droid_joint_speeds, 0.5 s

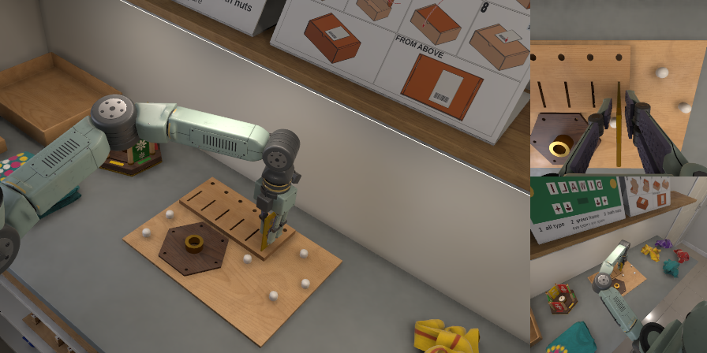R joints -8 104 93 77 76 90 -67, 741 -308 76, 0 0 -100, -3 -100 0, 20. Torso joints 610. Base. Camera -28 -775 1025, 63 41 -66, 61 -79 9

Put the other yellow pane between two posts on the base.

[0.00, 0.00, 0.00, 0.00, 0.00, 0.00, 0.00, 1.00, 0.000, 0.000, 0.000, 0.000]
